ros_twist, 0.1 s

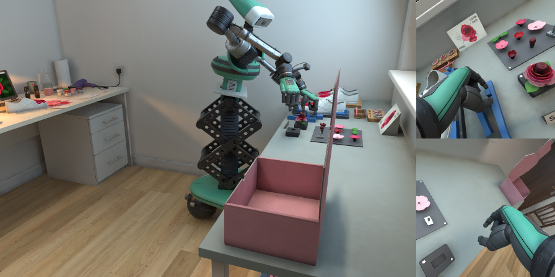R 262 -536 143, 0 0 -100, 20 -98 0, 13, tips 15 27 124, 15 67 126, 7 43 74, -10 40 66, -22 40 59. L 400 -208 31, -7 -19 -98, -95 31 0, 13, tips 15 -27 124, 15 -67 126, 7 -44 74, -10 -41 66, -21 -39 59. Base. Camera 51 -1978 519, -10 94 -34, 99 10 -2

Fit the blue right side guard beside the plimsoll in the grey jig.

right_twist: {linear: {x: 0.000, y: 0.000, z: 0.000}, angular: {x: 0.00, y: 0.00, z: 0.00}}
right_gripper: {position: 0.013}
right_thumb: {thumb_x: 0.000, thumb_y: 0.000, thumb_z: 0.000}
right_index: {index_x: 0.000, index_y: 0.000, index_z: 0.000}
right_middle: {middle_x: 0.000, middle_y: 0.000, middle_z: 0.000}
right_ring: {ring_x: 0.000, ring_y: 0.000, ring_z: 0.000}
right_little: {little_x: 0.000, little_y: 0.000, little_z: 0.000}
left_twist: {linear: {x: 0.000, y: 0.000, z: 0.000}, angular: {x: 0.00, y: 0.00, z: 0.00}}
left_gripper: {position: 0.009}
left_thumb: {thumb_x: -0.001, thumb_y: -0.021, thumb_z: 0.000}
left_index: {index_x: 0.000, index_y: 0.030, index_z: 0.000}
left_middle: {middle_x: 0.000, middle_y: 0.000, middle_z: 0.000}
left_ring: {ring_x: 0.000, ring_y: 0.000, ring_z: 0.000}
left_little: {little_x: 0.000, little_y: 0.000, little_z: 0.000}
cmd_vel: {linear: {x: 0.000, y: 0.000}, angular: {z: 0.00}}
